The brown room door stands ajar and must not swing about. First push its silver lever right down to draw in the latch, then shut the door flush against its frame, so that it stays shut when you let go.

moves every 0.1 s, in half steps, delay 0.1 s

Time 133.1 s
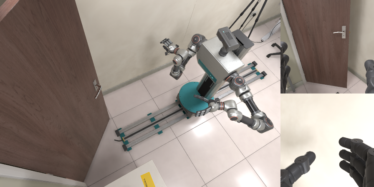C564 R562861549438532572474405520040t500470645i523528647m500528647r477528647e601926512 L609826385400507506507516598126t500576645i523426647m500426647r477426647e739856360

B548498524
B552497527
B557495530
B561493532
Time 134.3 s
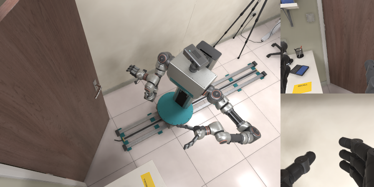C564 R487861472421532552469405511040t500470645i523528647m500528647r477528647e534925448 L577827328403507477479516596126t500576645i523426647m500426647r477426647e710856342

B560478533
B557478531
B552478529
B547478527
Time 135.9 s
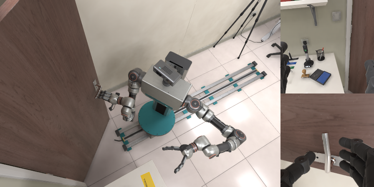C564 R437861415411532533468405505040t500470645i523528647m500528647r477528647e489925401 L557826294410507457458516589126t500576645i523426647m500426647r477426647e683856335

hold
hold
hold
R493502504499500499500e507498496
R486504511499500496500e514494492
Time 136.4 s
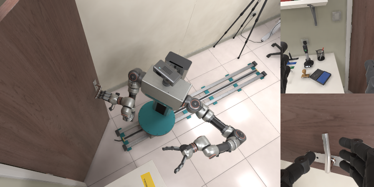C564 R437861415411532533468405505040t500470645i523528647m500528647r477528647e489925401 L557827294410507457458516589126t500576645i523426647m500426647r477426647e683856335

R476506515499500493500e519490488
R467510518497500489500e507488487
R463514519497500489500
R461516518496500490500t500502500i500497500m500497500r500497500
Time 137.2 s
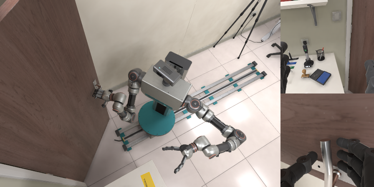C564 R424867421417547532454412509031t500475645i523524647m500524647r477524647e487921397 L557827294410507457458516589126t500576645i523426647m500426647r477426647e683856335

R483520508496500487500t500508500i500490500m500490500r500490500
R486520508495502489500i500495500m500495500r500495500
R489522505496502490500t500510497i500495498m500495498r500495498
R490524504497500491500t500500501i500498500m500498500r500498500
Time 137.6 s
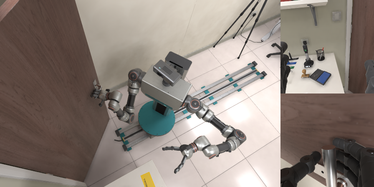C564 R420871423423556530445417513018t500481644i523517647m500517647r477517647e485919395 L557827294410507457458516589126t500576645i523426647m500426647r477426647e683856335

R493524504503500494500t500503501i500497501m500497501r500497501
R496522507507500496500
R500522508517500495500t500501500i500499500m500499500r500499500
R503522511527500491500t500510496i500494498m500494498r500494498e499530528
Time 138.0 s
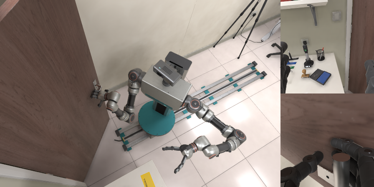C564 R419877424426559532441420511012t500485645i523514647m500514647r477514647e486921397 L557827294410507457458516589126t500576645i523426647m500426647r477426647e683856335

R504522513531500489500t500502500i500499500m500497500r500497500e497530531
R504524516534500489500t500504498i500497499m500497499r500497499
R505524517536500488500t500508497i500495498m500496498r500496498e515530530
R507522519536500488500t500510496i500493498m500495498r500495498e534522518
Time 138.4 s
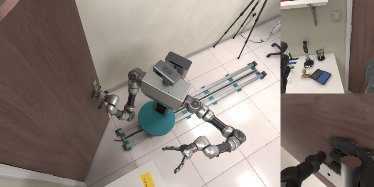C564 R420881428430556544435424494004t500489643i523513646m500511646r477511646e486927404 L557827294410507457458516589126t500576645i523426647m500426647r477426647e683856335

R507520521536500488500t500506498i500496499m500497499r500497499e534522520
R508518523536500488500i500497499
R508516526536500488500t500492504i500503502m500502502r500505503
R508516526536500488500
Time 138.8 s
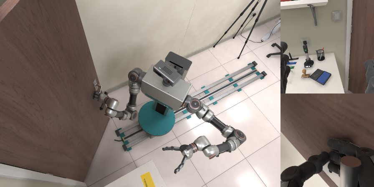C564 R421885432435549558429435475000t500495641i523509645m500510645r477507644e492932409 L557827294410507457458516589126t500576645i523426647m500426647r477426647e683856335

R507512524533500491500i500503503m500502502r500504502
R507510521528500492500i500501501r500501500
R505508517521500493500i500499500
R504506513513500496500
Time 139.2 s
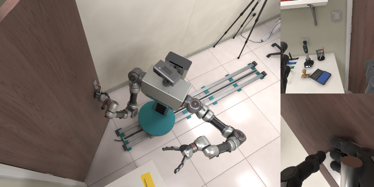C564 R423887437439539569424448461007t500488645i523514648m500513648r477511647e494937416 L557827294410507457458516589126t500576645i523426647m500426647r477426647e683856335

R501506510507498499500i500496499m500499499
Ri500494499m500498499
Rm500498499
Ri500493499m500498499
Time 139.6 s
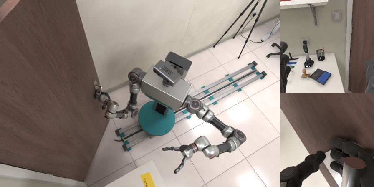C564 R423887437439537571423451459007t500488645i523516648m500513647r477511647e494938417 L557827293410507457458516589126t500576645i523426647m500426647r477426647e683856335

R498508510i500492498
R493508513i500491498
R483508517506496500500i500490498
R467506521506492500500
R454506525503490500500m500499500
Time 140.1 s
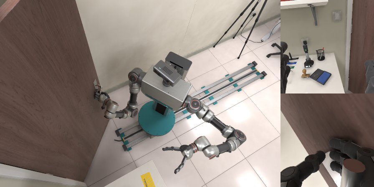C564 R422887438439537570423452458005t500488645i523511646m500511646r477511646e493938417 L557827293410507457458516589126t500576645i523426647m500426647r477426647e683856335

R439506528503488500500e466510528
R427506531504486501500r500502501e458512535
R412506532504482501500i500497500m500502501e454508533
R400506532504480501500r500503501e448506533
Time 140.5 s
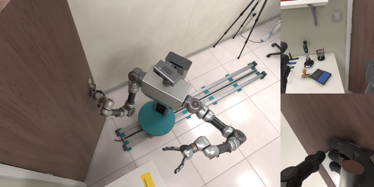C564 R409887442434537566426452453004t500488645i523509646m500509646r477510646e485938420 L557827293410507457458516589126t500576645i523426647m500426647r477426647e683856335

R393506530504478501500i500498500e444504534
R391506528501478501500m500503501e444500534
R391506522503478503500i500498500r500504501
R389506518503478503500i500499500m500503501
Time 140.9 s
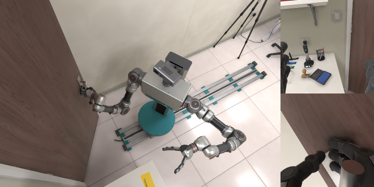C564 R387887446427537557432452444004t500488645i523509646m500510646r477510646e472936423 L557827293410507457458516589126t500576645i523426647m500426647r477426647e683856335

R389506515503476503500
R388506511503476503500m500503501r500503502
R390506506503476503500i500499500r500503502
R388506502503476503500
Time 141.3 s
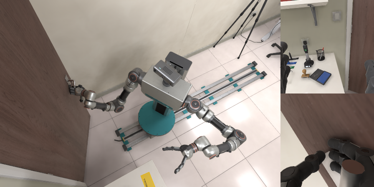C564 R363887448419537547441452435005t500488645i523510646m500510646r477511646e459933428 L557827293410507457458516589126t500576645i523426647m500426647r477426647e683856335

R388506499503476503500m500503501r500504501
R387506495503476503500i500499501m500504501
R388506491501478501500i500499501
R390506487501476501500i500500501
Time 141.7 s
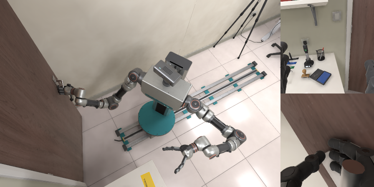C564 R340887446414536535450452428005t500488645i523510646m500511646r477511646e447926432 L557827293410507457458516589126t500576645i523426647m500426647r477426647e683856335

R390506484501476504500
R391506479501476504500
R399506478500476503500
R407506478500478503500
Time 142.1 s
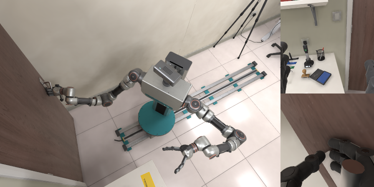C564 R316887441410536523460452421006t500488645i523511646m500511646r477511646e435916435 L557827293410507457458516589126t500576645i523426647m500426647r477426647e683856335

R418506479500480503500
R430506482500482503500m500503502r500504502
R441506485501484504500
R451506486501486504500
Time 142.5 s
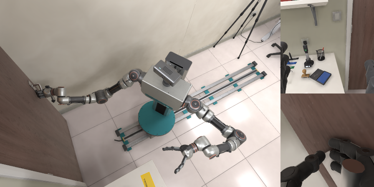C564 R299887435408537514469452418006t500488645i523511647m500512646r477512647e426905437 L557827293410507457458516589126t500576645i523426647m500426647r477426647e683856335

R459506489500486503500r500503501
R465506492500488503500m500503501
R469506494500490503500
R470506495500490503500
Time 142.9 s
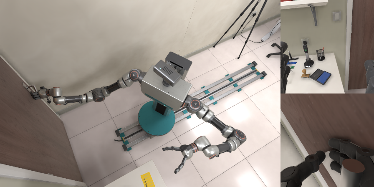C564 R291887431407536508474452416006t500488645i523511647m500511647r477511647e421897437 L557827293410507457458516589126t500576645i523426647m500426647r477426647e683856335

R470506495500490503500
R470506495501490501500
R475506497
R479506498500492503500i500500501m500504501
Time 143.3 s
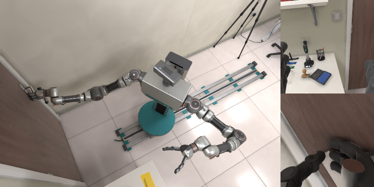C564 R285887428407536505477453415005t500488645i523511646m500511647r477511647e418891437 L557827293410507457458516589126t500576645i523426647m500426647r477426647e683856335

hold
Ri500503502r500507503
Ri500504502m500508503r500508503
Ri500505502m500509503r500509503
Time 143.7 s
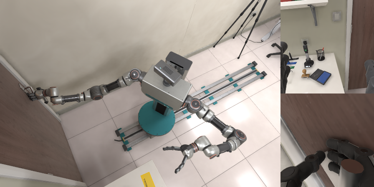C564 R285887428407536503479452415002t500488645i523508645m500508645r477507645e418890437 L558827294410507457458516589126t500576645i523426647m500426647r477426647e683856335

Ri500506503m500510504r500510504
R484508501496498499500i500507503m500511504r500511504
R487506496490498496500i500508503m500512504r500512504
R490504490483498491500r500513504
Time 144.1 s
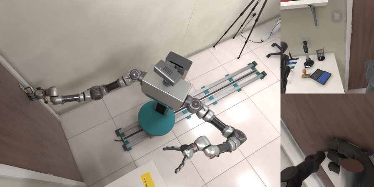C564 R285887428407536502479451416002t500488645i523508645m500508645r477508645e418890437 L558827294410507457458516589126t500576645i523426647m500426647r477426647e683856335

R495500483478498485500i500509503m500513504
R499496476473498484500i500510504m500514504r500514505
R503492472471498484500i500510504
R505490470469498482500i500511504m500515504r500515505
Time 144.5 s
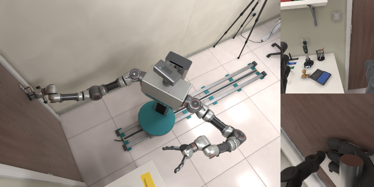C564 R286886426411545495473439425003t500488645i523508646m500508646r477508646e417886435 L557826294410507457458516589126t500576645i523426647m500426647r477426647e683856335

R505488470468498484500i500511504r500515505
R503486469468498484500i500511504m500515505r500516505
R502484470468496484500i500512503m500515504r500516504
R503482472468496484500
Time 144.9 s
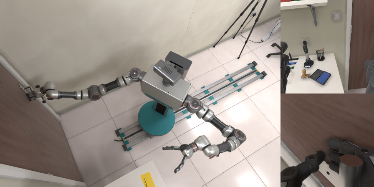C564 R289883421417554484464427441004t500488645i523509646m500510646r477509646e417879432 L557826294410507457458516589126t500576645i523426647m500426647r477426647e683856335

R502480473468498484500m500515504r500517504
R500478475471498484500i500511504
R502478476472498485500i500511504m500515504
R502482479475498488500
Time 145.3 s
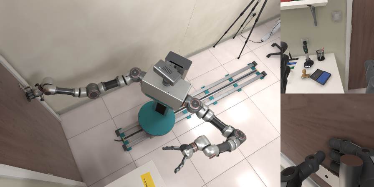C564 R291878418425559471454421458005t500488645i523511646m500511646r477511646e415870432 L557826294410507457458516589126t500576645i523426647m500426647r477426647e683856335

R502486484480500491500m500514504
R507492490r500515504
R514496497497502500500m500512504
R518500502500504500500m500509503r500510503
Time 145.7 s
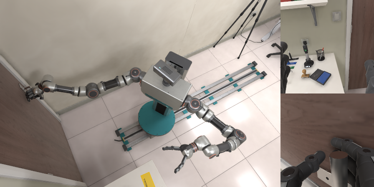C564 R293876417428559464450420468012t500488645i523517649m500518648r477518648e415867431 L557826294410507457458516589126t500576645i523426647m500426647r477426647e683856335

R520500506500504500500i500500499m500504501r500505501
R518500507500504500500i500493498m500494499r500495499
R515500507i500491497m500489497r500489497
Rm500489497r500488497
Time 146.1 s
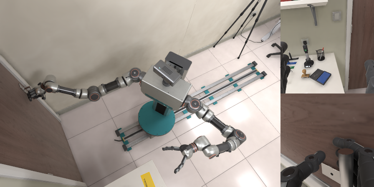C564 R297876418427559467449420469015t500488645i523517648m500520650r477522650e417874428 L557827294410507457458516589126t500576645i523426647m500426647r477426647e683856335

Ri500494498m500493497
R501500501m500494498
Ri500495499m500495498r500496499
Rt500497500i500497499m500498499r500499499
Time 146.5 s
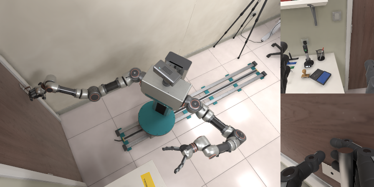C564 R298876418427560467449420469008t500487645i523514647m500513647r477513647e417874428 L557827294410507457458516589126t500576645i523426647m500426647r477426647e683856335

R500494500t500492500i500504499m500505499r500506499
R497488500t500486500i500510499m500511499r500514499
R497478500t500483500i500516499m500519499r500518499
R499472499t500481499i500519500m500520500r500519500
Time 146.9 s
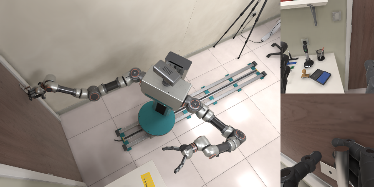C564 R297874418427560467449420469023t500478645i523519646m500519646r477521646e417873428 L557827294410507457458516589126t500576645i523426647m500426647r477426647e683856335

R506472503t500481500i500520501m500520501r500518501
R514472506500498500500t500480500i500520501m500519501r500518501
R518472507i500514500
R524470510e506496486
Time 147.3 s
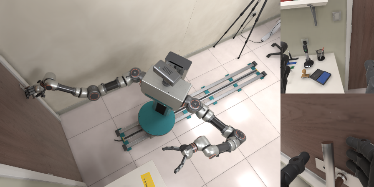C564 R299868419427559466449420469068t500457646i523543647m500543647r477543647e417870428 L557827294410507457458516589126t500576645i523426647m500426647r477426647e683856335

R534466515501498501500r500503499e507500482
R542462518
R550458524
R556458527
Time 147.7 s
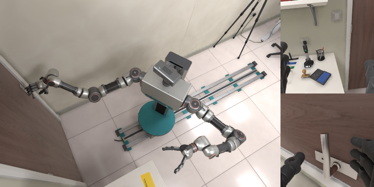C564 R307860423427559466450419468078t500451645i523547647m500547647r477547647e418871424 L557827294410507457458516589126t500576645i523426647m500426647r477426647e683857335

R553462527501498499500
R546468522
R538474519
R529480516
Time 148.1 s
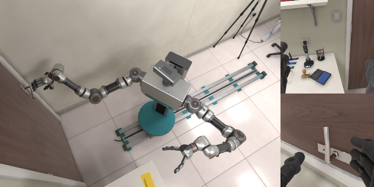C564 R318852428427559466451420467079t500451645i523547647m500548647r477548646e420871421 L557827294410507457458516589126t500576645i523426647m500426647r477426647e683857335

R521486510
R514490506500498500500
hold
R501500501
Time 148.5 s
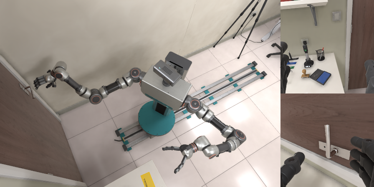C564 R323849430427559465451420467079t500451645i523547647m500548647r477548646e420871420 L557827294410507457458516589126t500576645i523426647m500426647r477426647e683857335

hold
hold
hold
hold
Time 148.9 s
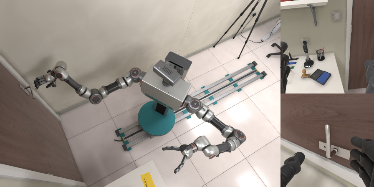C564 R323849430427559465451420467079t500451645i523547647m500548647r477548646e420871420 L557827294410507457458516589126t500576645i523426647m500426647r477426647e683857335

hold
hold
hold
hold
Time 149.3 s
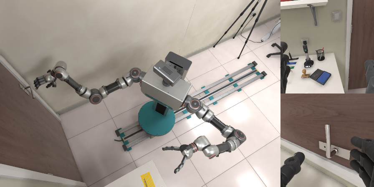C564 R323849430427559465451420467079t500451645i523547647m500548647r477548646e420871420 L557827294410507457458516589126t500576645i523426647m500426647r477426647e683857335

done
